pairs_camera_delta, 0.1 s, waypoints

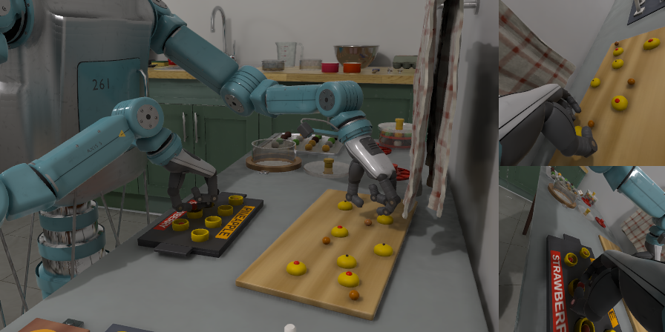R -102 89 878, 1 96 27, 87 -15 48, 2, tips 18 32 106, 19 56 108, 6 43 71. L 220 85 828, 1 96 28, -57 -22 79, 20, tips 17 -23 107, 17 -71 108, 6 -43 74. Base. Camera 346, -1 -96 -27

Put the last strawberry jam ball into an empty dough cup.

R: position x=+0 y=-1 z=-1 rotation rx=-0.1 ry=+0.6 rz=+0.5 grip=-1 thumb thumb_x=+0 thumb_y=+0 thumb_z=+0 middle middle_x=+0 middle_y=+0 middle_z=+1 | L: position x=+0 y=+18 z=+5 rotation rx=-0.1 ry=+0.0 rz=+0.4 grip=-7 thumb thumb_x=+0 thumb_y=-5 thumb_z=+0 index index_x=+0 index_y=+5 index_z=+0 middle middle_x=+0 middle_y=+0 middle_z=-2 | base forward=-1 left=+0 turn_left=+0.0
